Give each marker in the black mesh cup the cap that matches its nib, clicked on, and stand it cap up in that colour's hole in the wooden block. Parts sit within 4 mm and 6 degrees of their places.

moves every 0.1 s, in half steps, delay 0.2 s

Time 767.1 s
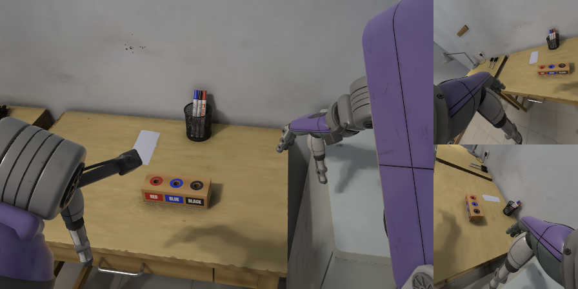C540 R546632392500600500443500582096t515488623i521606624m504606625r487607622e630613384 L453606330500600500557500418096t515512623i521394624m504394625r487393622e447597248

hold
Lm500502500
Li498500500m500519499r500511501
Li496500500m500544485r500542494
Li495500500m501556462r502564467
Lm502542456r503552448
Li498500500m502519468r503525455
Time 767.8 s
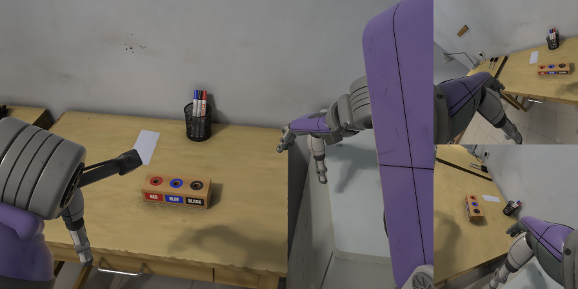C540 R546632392500600500443500582096t515488623i521606624m504606625r487607622e630613384 L453606330500600500557500418081t515512623i517394624m504438610r488436614e447597248

Lr501503475
Lm501501494r500500492
Lm500500495r500499496
Lr500500498
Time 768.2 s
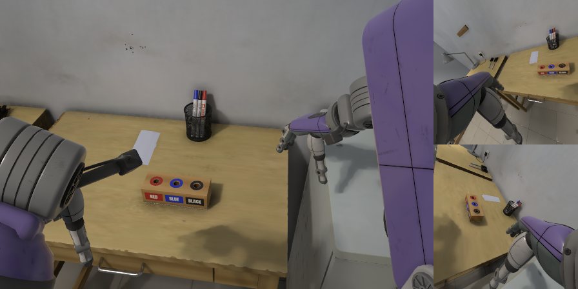C540 R546632392500600500443500582096t515488623i521606624m504606625r487607622e630613384 L453606330500600500557500418072t515512623i516395624m506457578r490460568e447597248

Ri501500500r500489501
Ri502500500m501500500r500458494
Rm502500500r502436467
Rm502500500r503448447
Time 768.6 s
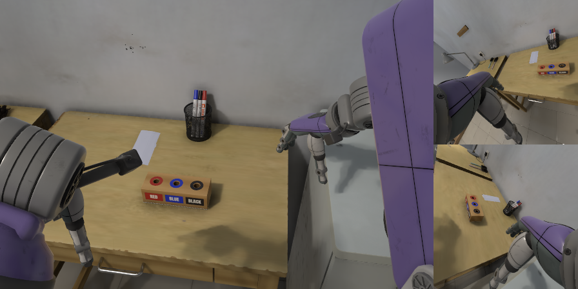C540 R546632392500600500443500582096t515488623i522605624m504606625r487591622e630613384 L453606330500600500557500418072t515512623i516395624m506457574r490460566e447597248

Ri501500500r502476456
Rr501496478
Rr500499493
Rr500500495
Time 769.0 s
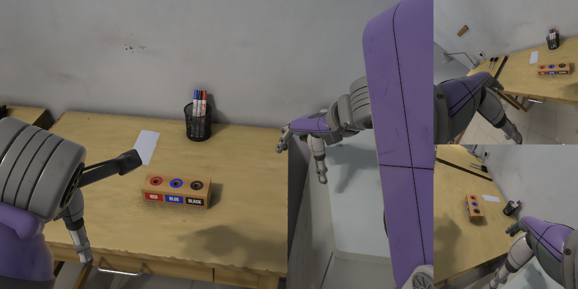C540 R546632392500600500443500582096t515488623i524605624m506606625r490540571e630613384 L453606330500600500557500418072t515512623i516395624m506457574r490460566e447597248

R500494500r500501496 L500494500e498506506
R501478498e496492499 L501478498e497506519
R501460498e491482498 L501460498e498502530
R500450500502500501500e490474497 L501450498502500501500e501494535
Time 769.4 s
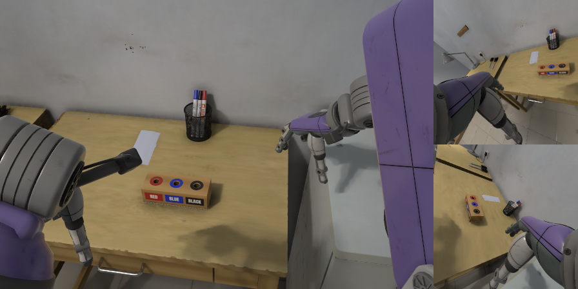C540 R546630392500600500443500582096t515488623i524605624m506606625r490540566e629612384 L453604330500600500557500418072t515512623i516395624m506457574r490460566e447597250

R499448502e493466496 L500450500e503488534
R499454502e495464496 L499456502e504484530
R500466500e495468496 L499464502e505484525
R500474500498500499500e498474496 L499474502498500499500e505490522
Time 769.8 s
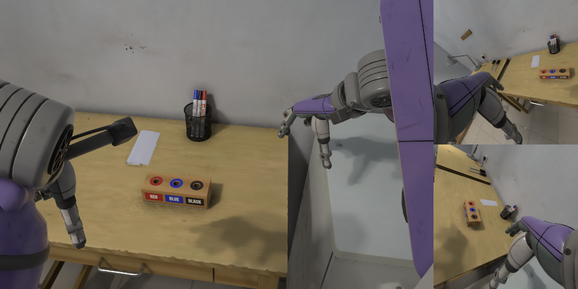C540 R546620392499600501443499582096t515488623i524605624m506606625r490540566e628605383 L453593329500600501557501418072t515512623i516395624m506457574r490460566e447595257

Re501482496 Le504500520
hold
hold
L500498500
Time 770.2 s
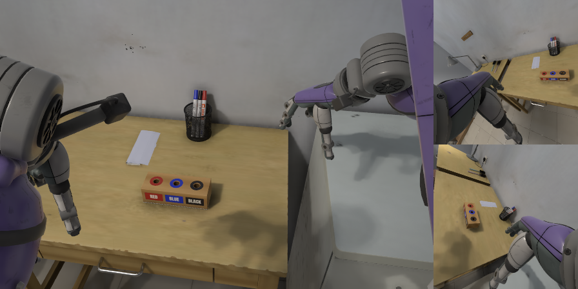C540 R546617392500600500443500582096t515488623i524605624m506606625r490540566e628601382 L453590330500600500557500418072t515512623i516394624m506457574r490460566e448595260

hold
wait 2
B500502498
B500504496
B500506494
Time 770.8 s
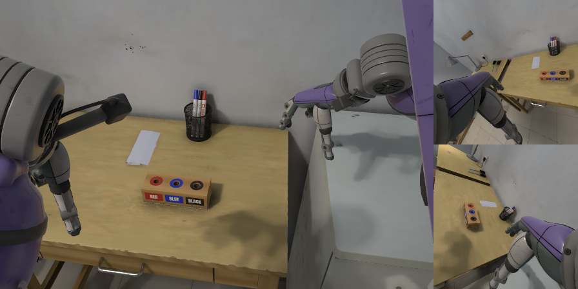C540 R546617392500600500443500582096t515488623i524605624m506606625r490540566e628602382 L453590330500600500557500418072t515512623i516395624m506457574r490460566e448595260

B500508492
B500509490
B501511489
B501513487
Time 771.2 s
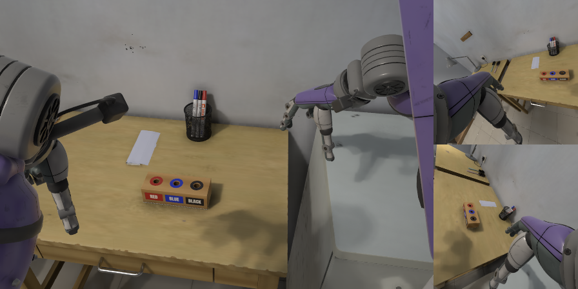C540 R547616391500600500445500583096t515488623i524605624m506606625r490540566e628602379 L452590331500600500555500417072t515512623i516395624m506457574r490460566e445595261

B501514485
B500516484
B500517482
B500519481
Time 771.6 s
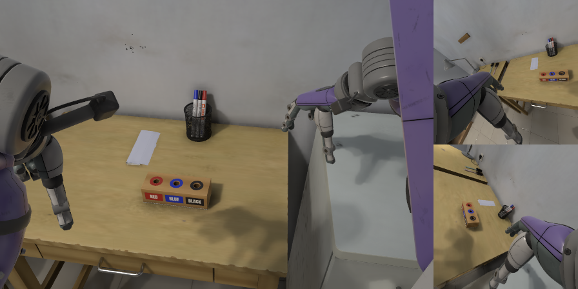C540 R547617390500600500447500585096t515488623i524605624m506606625r490540566e628602376 L451590332500600500553500415072t515512623i516394624m506457574r490460566e442595263

B501521479
B501522478
B501523476
B501525474
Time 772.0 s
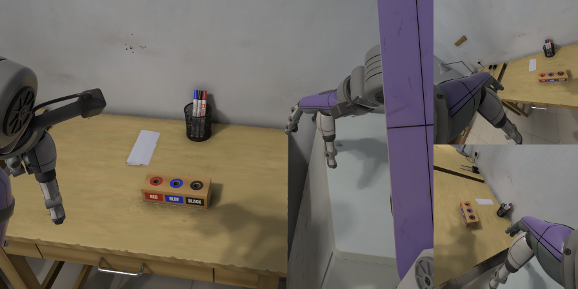C540 R548616386500600500453500588096t515488623i524605624m506606625r490540566e627602366 L448590336500600500547500412072t515512623i516394624m506457574r490460566e433595268

B501526472
B502528471
B502529470
B501530469
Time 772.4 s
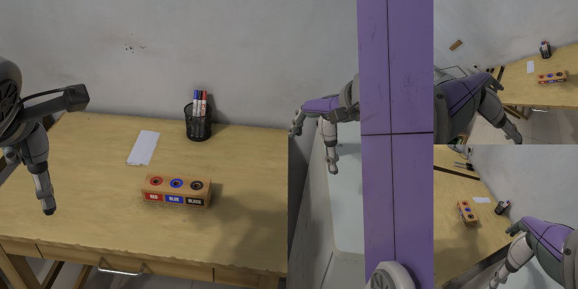C540 R548616383500600500459500591096t515488623i524605624m506606625r490540566e626602359 L445590339500600500541500409072t515512623i516394624m506457574r490460566e427594272

B501531468
B502532467
B502533466
B502535465
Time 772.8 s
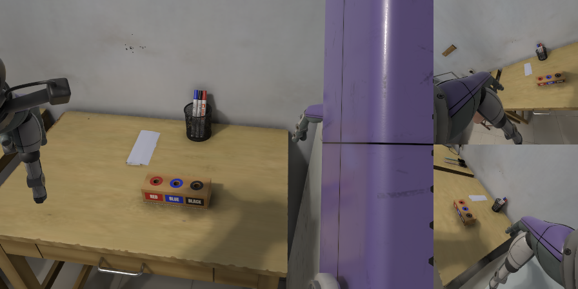C540 R548616378500600500469500595096t515488623i524605624m506606625r490540566e623602345 L441590345500600500531500405072t515512623i516394624m506457574r490460566e415594281

B502536463
B502537462
B502537461
B502538461
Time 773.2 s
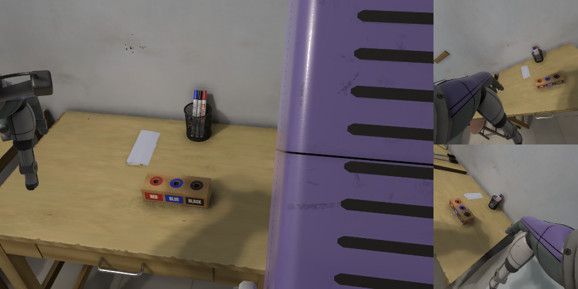C540 R548616373500600500479500598096t515488623i524605624m506606625r490540566e619602332 L438590352500600500521500402072t515512623i516394624m506457574r490460566e405594291

B502539460
B502540460
B502541458
R499500502 B502540458
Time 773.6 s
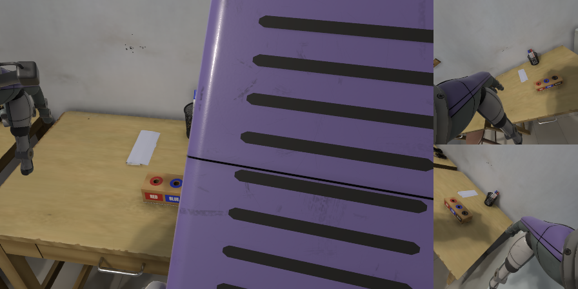C540 R547616369500600500489500599096t515488623i524605624m506606625r490540566e614602322 L436590358500600500511500401072t515512623i516394624m506457574r490460566e398594299

B503541457
B503542457
B503542457
B502542457
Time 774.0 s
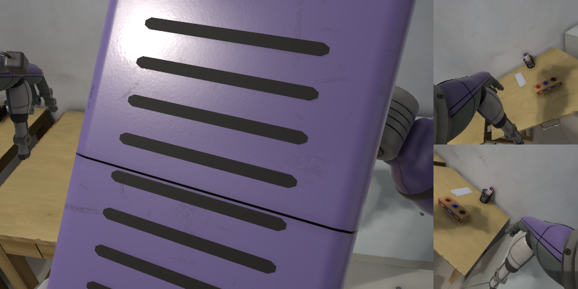C540 R545616362500600500503500600096t515488623i524605624m506606625r490540566e604602305 L433590367500600500497500400072t515512623i516394624m506457574r490460566e387594316

B502542457
B502543456
B503543455
B503543455
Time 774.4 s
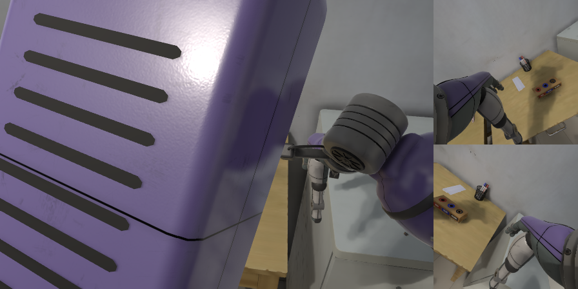C540 R543616357500600500515500599096t515488623i524605624m506606625r490540566e594602292 L432590376500600500485500401072t515512623i516394624m506457574r490460566e380594331

B503543456
B502542457
B502542457
B502541457
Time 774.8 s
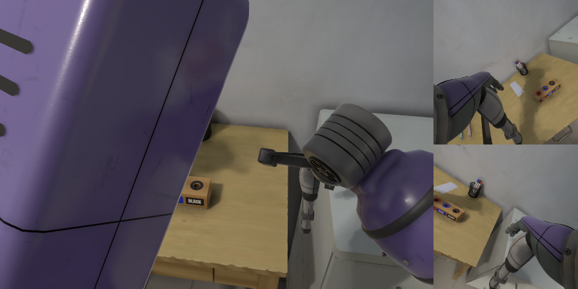C540 R540616352500600500528500596096t515488623i524605624m506606625r490540566e582602281 L432590385500600500472500404072t515512623i516394624m506457574r490460566e375594347

B503542457
B503541458
B503541458
B502540458
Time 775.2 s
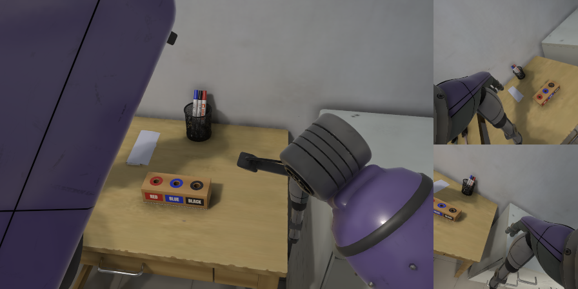C540 R536616347500600500540500592096t515488623i524605624m506606625r490540566e569602272 L434590393500600500460500408072t515512623i516394624m506457574r490460566e372594363

B502539460
B502539460
B502538461
B502537462
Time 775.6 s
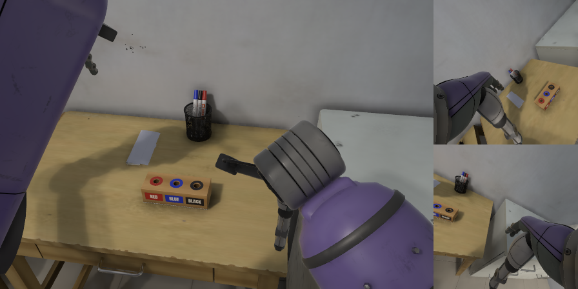C540 R532616343500600500549500587096t515488623i524605624m506606625r490540566e559602266 L436590400500600500451500413072t515512623i516394624m506457574r490460566e371594375

B502536463
B502535464
B502534465
B502534465
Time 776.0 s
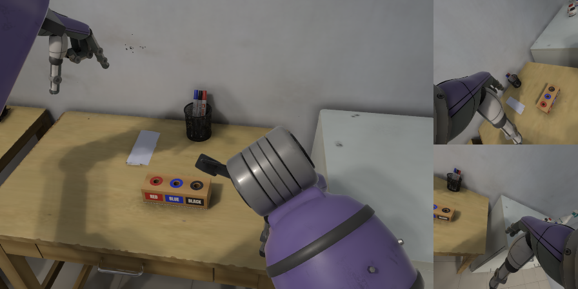C540 R528616340500600500559500581096t515488623i524605624m506606625r490540566e546602260 L438590407500600500441500419072t515512623i516394624m506457574r490460566e371594389

B501532467
B501531468
B501529470
B502528472
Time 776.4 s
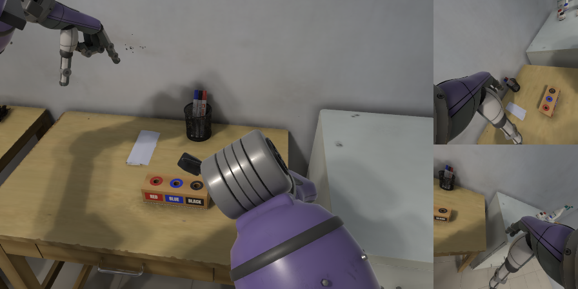C540 R524616338500600500567500575096t515488623i524605624m506606625r490540566e534602256 L442590414500600500434500425072t515512623i516394624m506457574r490460566e373594402

B501526473
B501525474
B501524475
B501522477
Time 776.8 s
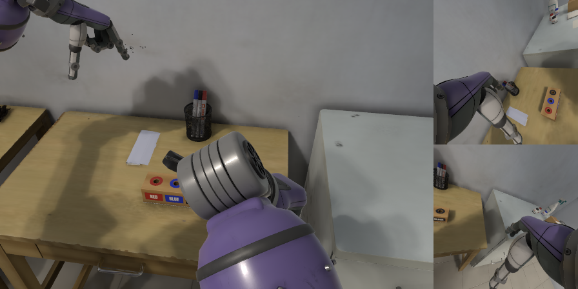C540 R520616336500600500573500568096t515488623i524605624m506606625r490540566e521602253 L445590419500600500427500432072t515512623i516394624m506457574r490460566e376594415

B501521478
B501520480
B501518482
B500516483
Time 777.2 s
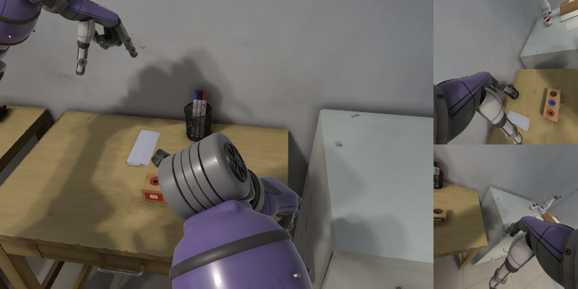C540 R518616334500600500577500564096t515488623i524605624m506606625r490540566e515602253 L448590422500600500423500436072t515512623i516394624m506457574r490460566e378594422

B500514485
B500513487
B501512488
B501510490
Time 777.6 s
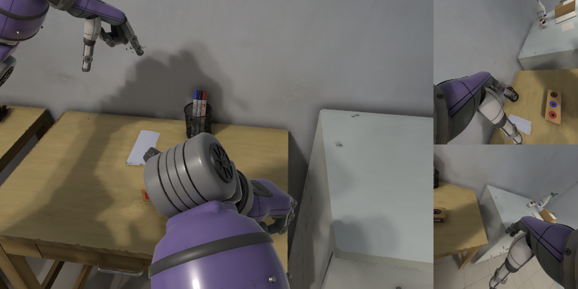C540 R515616334500600500581500559096t515488623i524605624m506606625r490540566e507602252 L450590425500600500420500441072t515512623i516395624m506457574r490460566e380594429

B500508492
B500506494
B500504495
hold
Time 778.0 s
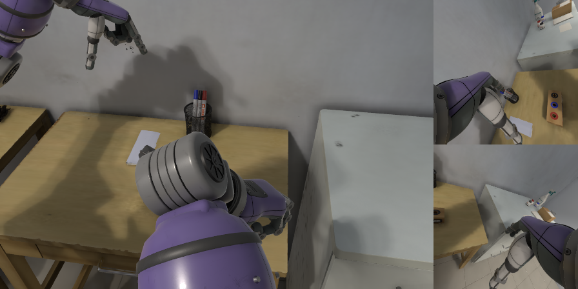C540 R514616333500600500582500557096t515488623i524605624m506606625r490540566e504602252 L451590427500600500418500443072t515512623i516394624m506457574r490460566e382595432

B500501499
hold
hold
hold
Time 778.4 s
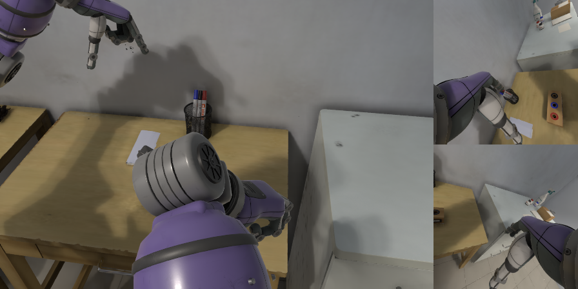C540 R514616333500600500583500556096t515488623i524605624m506606625r490540566e503602252 L452590427500600500418500443072t515512623i516394624m506457574r490460566e382595432

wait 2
R499502502
R495506503500500506500
R489510504501500511500
R482514506501500517500
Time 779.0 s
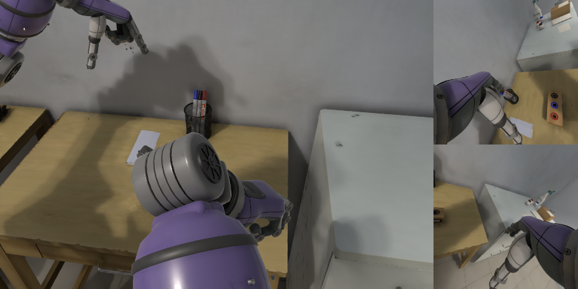C540 R513617333500600500583500556096t515488623i524605624m506606625r490540566e503602252 L452590427500600500418500443072t515512623i516394624m506457574r490460566e382595432

R477520509500500521500e500502506
R470524511501502527500e500500506
R464524511501504533500e502502504
R456526512500504540500e502508504
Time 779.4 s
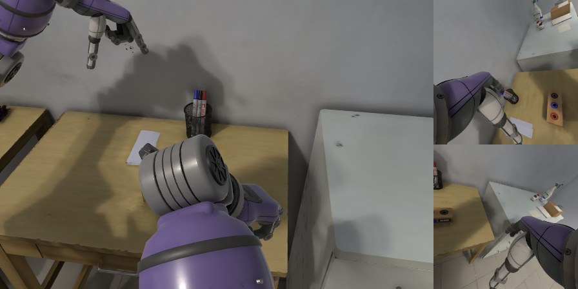C540 R509620335489599501582509556096t515488623i524605624m506606625r490540566e503603253 L452590427500600500417500444072t515512623i516394624m506457574r490460566e382594432

R450524512499504544500e502508507
R441524513499506550500e501510508
R436520513498508554500e501512508
R433512514496512560500e500514513
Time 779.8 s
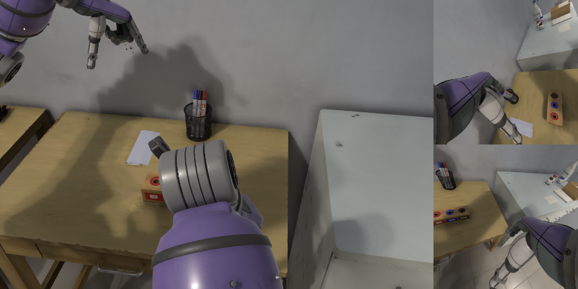C540 R498625337459591501577534554096t515488623i524605624m506606625r490540566e504604254 L452590427500600500418500443072t515512623i516394624m506457574r490460566e382595432

R433506514492514564500e501512511
R430498514489514567500e501512511
R430486514487516570500e501514511
R434474515483518575500e500514513
